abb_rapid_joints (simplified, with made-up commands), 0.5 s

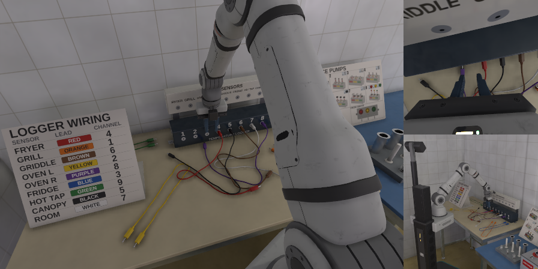R joints 25 41 96 -1 36 6, 606 -254 92, 12 -6 -99, -51 -86 0, 27. Torso joints 561. Base. Camera 70 199 568, 65 -49 -58, -63 -78 -5
MoveAbsJ [24.7,41.2,95.6,-0.9,35.6,6.4], v10, fine, tool0;
g_MoveTo 27.3;
Set_torso [561.0];
Set_base [0.0,0.0,0.0];

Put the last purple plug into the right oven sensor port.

MoveAbsJ [21.4,44.3,96.8,-2.9,31.6,14.9], v100, fine, tool0;
Set_base [-0.1,0.0,0.0];
